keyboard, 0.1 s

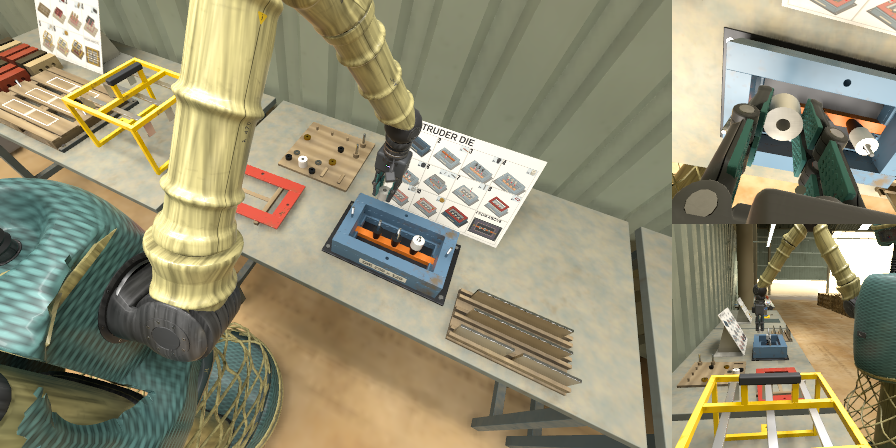R 179 680 602, 0 100 0, 86 0 -51, 31. Base. Camera 863, 4 82 57, 100 -5 0

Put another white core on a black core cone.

> d11 s20 q1 x31
